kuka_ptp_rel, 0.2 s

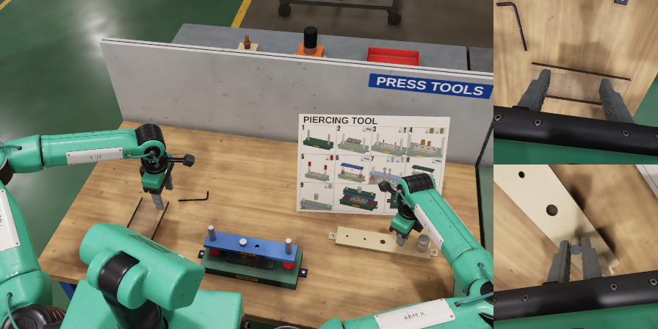R joints 109 74 -118 95 -86 80 -38, 547 -535 47, 0 0 -100, 83 -56 0, 15. L joints 116 33 -111 105 -70 79 -30, 552 128 160, 0 0 -100, -99 11 0, 64. Torso joints 590. Base. Camera -319 -281 1231, 68 13 -72, 13 -99 -6

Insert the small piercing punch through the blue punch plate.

R: PTP_REL {A1 0.83, A2 0.20, A3 0.64, A4 0.11, A5 0.22, A6 1.42, A7 -0.07}
R: GRIP(0.0)
L: PTP_REL {A1 0.02, A2 0.03, A3 0.00, A4 0.05, A5 -0.01, A6 -0.01, A7 0.02}
